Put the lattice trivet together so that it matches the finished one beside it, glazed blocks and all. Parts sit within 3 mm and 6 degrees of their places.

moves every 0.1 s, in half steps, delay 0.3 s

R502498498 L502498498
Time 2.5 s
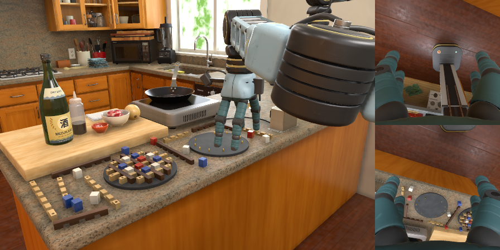C519 R593539477500600500448500414112t519434631i519566631m481566631r481434631e670482481 L526559403500600500552500586112t519566631i519434631m481434631r481566631e535515327

hold
R508496503500502502500
R514492512499506504500
R523488522499510506500 L502500498
R534484529497514506500
R543482535495518509500e552520506
R551482538492520511500e562528505
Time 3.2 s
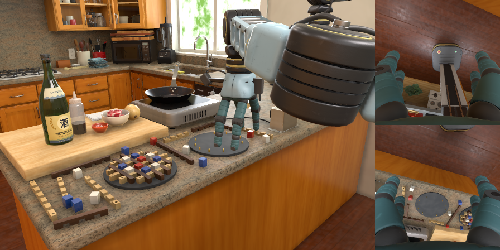C519 R594539477499600500447499415112t519434631i519566631m481566631r481434631e672482481 L526559403500600500552500586112t519566631i519434631m481434631r481566631e535515327

R557486539490522513500e568540506
R560490535486522514500e569554510
R558498529482520515500e569570514
R552506518479516517500e562582517
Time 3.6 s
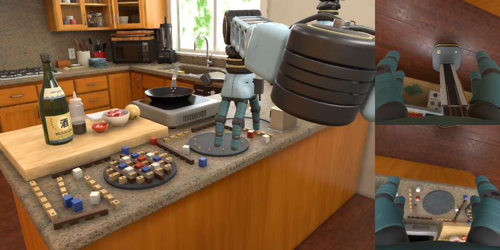C519 R602536484493600496438492422112t519434631i519566631m481566631r481434631e681486482 L526559403500600500552500586112t519566631i519434631m481434631r481566631e535515327

R542514504475508517500
R528520488473502516500
R510524473473494516500e510608530
R494524461476488515500e487604532
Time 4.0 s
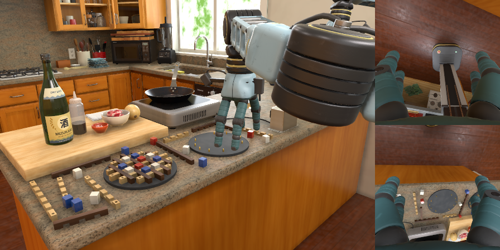C519 R611535489481597486431477431112t519434631i519566631m481566631r481434631e694498485 L526559403500600500552500586112t519566631i519434631m481434631r481566631e535515327

R477522452478482513500
R467518449480478509500e453576531 Le502500502
R459514449483478508500e441560532 Le502500502
R453508451487478504500e435540529 Le500502502
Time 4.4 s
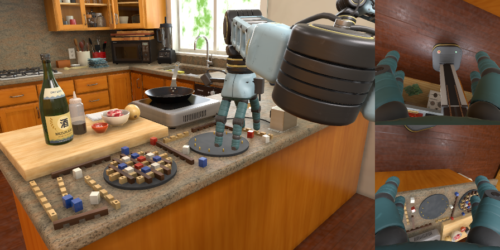C519 R613539486473592472436461434112t519434631i519566631m481566631r481434631e697517490 L526559403500600500552500586112t519566631i519434631m481434631r481566631e535515328

R450506452494478501500e431520526 Le500504502
R450504452498478498500e430500522 Le499502504
R452502453505478497500e433484518 Le499502504
R458502455509480495500e435470513 Le500500502
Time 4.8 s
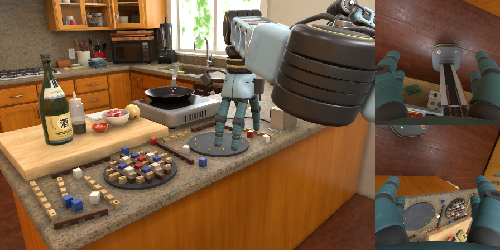C519 R605542476473587458448450431112t519434631i519566631m481566631r481434631e689528495 L526559403500600500552500586112t519566631i519434631m481434631r481566631e535516328

R463500460515482492500e438460509
R470500469520486491500e447444502
R475500478524490489500e452440499
R481498489526494488500e463432492
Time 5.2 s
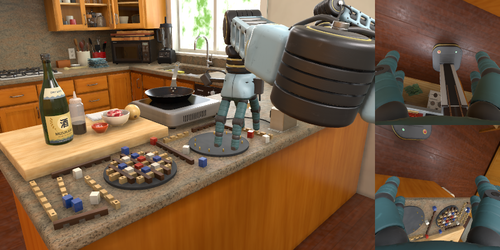C519 R596543469481588457456454423112t519434631i519566631m481566631r481434631e677526498 L526559403500600500552500586112t519566631i519434631m481434631r481566631e535516328

R488496500528496488500e469432489
R493496509528500488500e480430485
R497494518528504490500e487434482
R503492523527506492500e495436479
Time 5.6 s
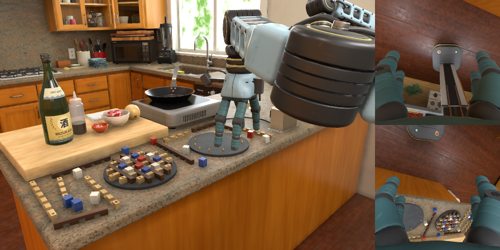C519 R592543466490594467458466416112t519434631i519566631m481566631r481434631e669516498 L526559403500600500552500586112t519566631i519434631m481434631r481566631e535516327

R506488527525508492500e499440478
R508486529523510493500e503448478
R510486528519510495500e503456478
R508488525517508496500e505464481
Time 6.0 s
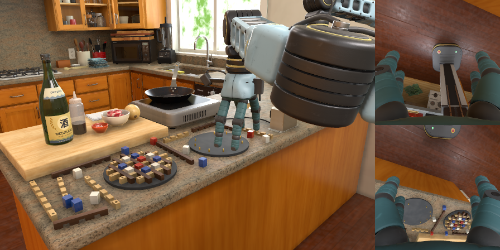C519 R591542469496598483456483412112t519434631i519566631m481566631r481434631e666505495 L526559403500600500552500586112t519566631i519434631m481434631r481566631e535516327

R509490520513506496500e504470484
R508492513510506498500e502478488
R505494507
hold
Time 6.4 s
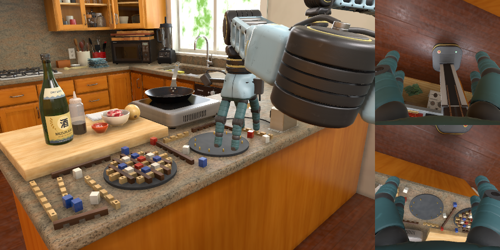C519 R593540475499600496450496413112t519434631i519566631m481566631r481434631e667497492 L526559403500600500552500586112t519566631i519434631m481434631r481566631e535516327

R502498500
hold
hold
hold
hold
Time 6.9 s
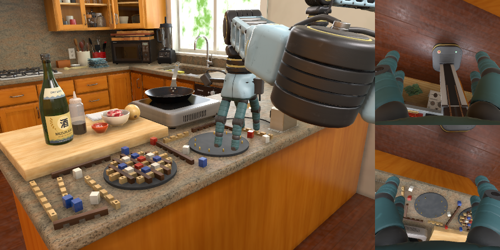C519 R593539477500600500448500414112t519434631i519566631m481566631r481434631e668494490 L526559403500600500552500586112t519566631i519434631m481434631r481566631e535516327

hold
R503498496
R503498494
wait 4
B502500499
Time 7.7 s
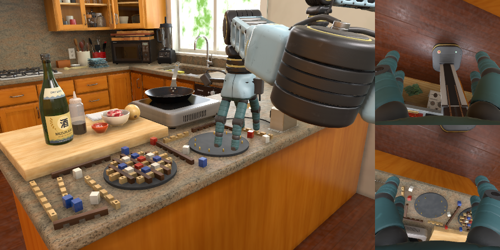C519 R593539476500600500448500414112t519434631i519566631m481566631r481434631e668494490 L526559403500600500552500586112t519566631i519434631m481434631r481566631e535516327

B507499497
B513497495
B519496492
B525495489
B531494486
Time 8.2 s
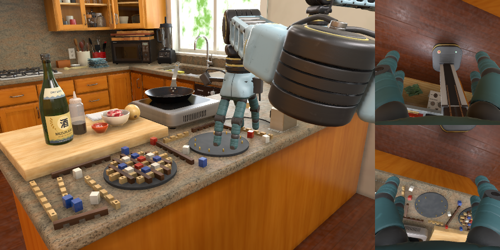C519 R593539477500600500448500415112t519434631i519566631m481566631r481434631e668494491 L525559404500600500552500585112t519566631i519434631m481434631r481566631e534516329

B536492485
B540491483
B545491481
B548490479
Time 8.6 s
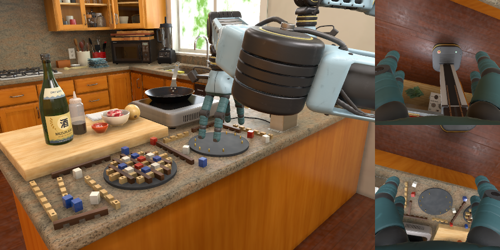C519 R588539488500600500445500417112t519434631i519566631m481566631r481434631e663494497 L517559417500600500555500584112t519566631i519434631m481434631r481566631e525516339

B551489478
B553489477
B556488476
B556488476
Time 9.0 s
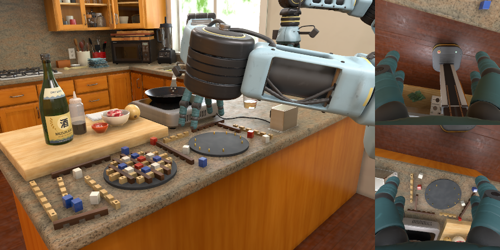C519 R581539502500600500441500419112t519434631i519566631m481566631r481434631e657494509 L507559435500600500559500581112t519566631i519434631m481434631r481566631e510516359

B556488476
B556488476
B555488476
B553488477
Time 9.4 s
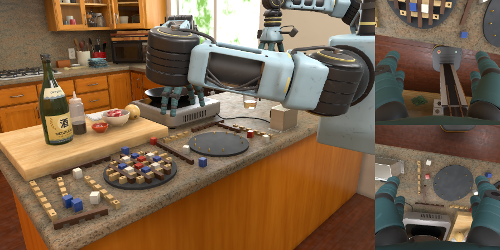C519 R572539526500600500435500424112t519434631i519566631m481566631r481434631e649494525 L493560465500600500565500576112t519566631i519434631m481434631r481566631e492516386

B551489478
L503498496 B548490479
B544491481
B540492483
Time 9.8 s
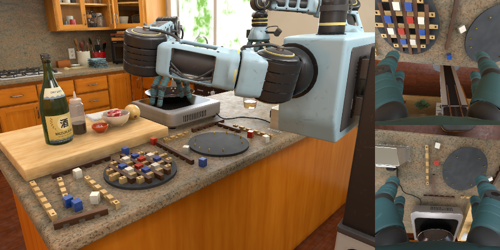C519 R566539547500600500429500429112t519434631i519566631m481566631r481434631e643494541 L483559492500600500570500571112t519566631i519434631m481434631r481566631e476516413

B535493485
B529494487
B524495490
B518496492
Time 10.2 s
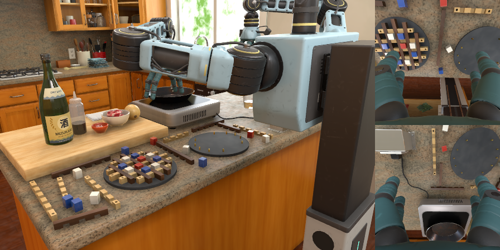C519 R562539565500600500426500433112t519434631i519566631m481566631r481434631e639494555 L476559514500600500574500567112t519566631i519434631m481434631r481566631e465516436

B512498495
B506499497
hold
hold
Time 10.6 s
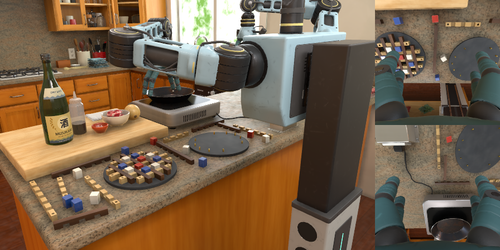C519 R561539574500600500424500435112t519434631i519566631m481566631r481434631e637494562 L473559525500600500576500565112t519566631i519434631m481434631r481566631e459516450

hold
hold
hold
Rt500508500i500492500m500492500r500508500 L488508486t500492500i500508500m500508500r500492500
